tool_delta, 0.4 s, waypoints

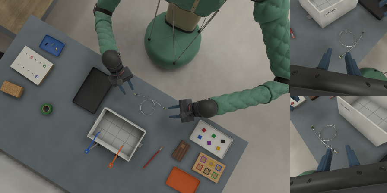R -83 1054 123, 31 75 -59, -86 -4 -50, 36. L 146 1054 5, -66 75 -8, -11 1 99, 36. Camera 1174, 1 100 8, 100 -1 0

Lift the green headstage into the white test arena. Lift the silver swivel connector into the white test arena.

R500484536506494500500 L492515530497493503500
